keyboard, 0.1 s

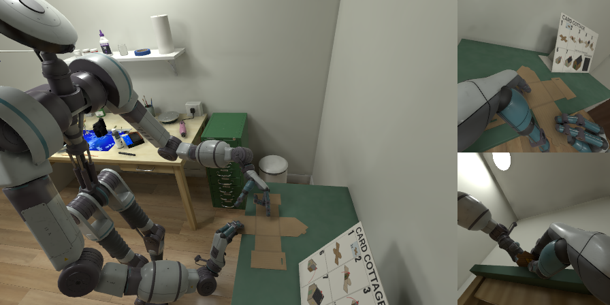R -30 847 645, 73 -1 68, -1 -100 -1, 0, tips 21 48 152, 29 64 154, 7 65 154. L 41 815 713, -34 65 -68, -93 -13 34, 85, tips 21 14 152, 22 -129 153, 8 -55 93. Camera 1651, -5 58 82, 100 8 0

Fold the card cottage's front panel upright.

R> d2 w14 L> d2 w13
